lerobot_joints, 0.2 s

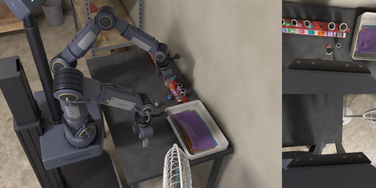R joints -20 -2 -35 124 -25 55 0, 309 -324 169, 0 0 -100, -1 -100 0, 40. L joints -28 51 -14 80 -18 45 29, 578 49 106, 22 0 -98, -1 -100 0, 24. Torso joints 505. Base. Camera 44 -1061 1225, 23 67 -70, 94 -33 0
{"right_j1.pos": -20.4, "right_j2.pos": -1.5, "right_j3.pos": -34.9, "right_j4.pos": 123.7, "right_j5.pos": -25.2, "right_j6.pos": 55.0, "right_j7.pos": 0.2, "right_grip.pos": 37, "left_j1.pos": -27.9, "left_j2.pos": 51.0, "left_j3.pos": -13.6, "left_j4.pos": 80.3, "left_j5.pos": -17.5, "left_j6.pos": 45.3, "left_j7.pos": 29.1, "left_grip.pos": 22, "t1.pos": 504.5, "forward.pos": 0.0, "left.pos": 0.0, "turn_left.pos": 0.0}

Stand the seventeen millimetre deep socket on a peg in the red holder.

{"right_j1.pos": -20.4, "right_j2.pos": -1.5, "right_j3.pos": -34.9, "right_j4.pos": 123.7, "right_j5.pos": -25.2, "right_j6.pos": 55.0, "right_j7.pos": 0.2, "right_grip.pos": 37, "left_j1.pos": -24.0, "left_j2.pos": 53.6, "left_j3.pos": -12.6, "left_j4.pos": 73.3, "left_j5.pos": -16.9, "left_j6.pos": 48.1, "left_j7.pos": 25.2, "left_grip.pos": 13, "t1.pos": 504.6, "forward.pos": 0.1, "left.pos": -0.1, "turn_left.pos": 0.0}
